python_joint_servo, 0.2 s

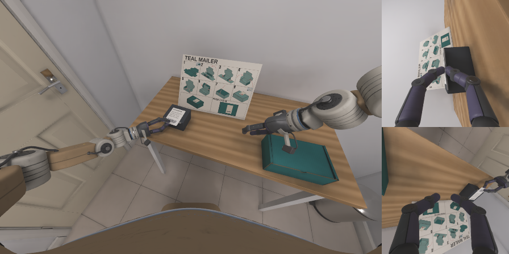R joints 104 62 -103 134 -56 -8 67, 375 -223 1040, 36 39 -85, -12 92 38, 21, tips 0 -19 146, 0 19 147. L joints 46 37 -88 66 16 36 60, 511 119 937, 46 -88 -9, -4 8 -100, 0, tips 0 7 147, 0 -8 147. Torso joints 570. Base. Head 0 52. Camera 93 0 1432, 62 0 -79, 0 -100 0
right.servo_j([1.823, 1.083, -1.792, 2.333, -0.971, -0.146, 1.174])
right.gripper.move(0.021)
right.move_thumb(0.000, -0.019, 0.146)
right.move_index(0.000, 0.019, 0.147)
left.servo_j([0.808, 0.637, -1.530, 1.146, 0.279, 0.622, 1.052])
left.gripper.move(0.000)
left.move_thumb(0.000, 0.007, 0.147)
left.move_index(0.000, -0.008, 0.147)
torso.move(0.570)
base.move(0.000, 0.000, 0.000)
head.move(0.000, 0.902)

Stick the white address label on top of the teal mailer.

left.move_thumb(0.000, -0.003, 0.141)
left.move_index(0.000, 0.008, 0.139)
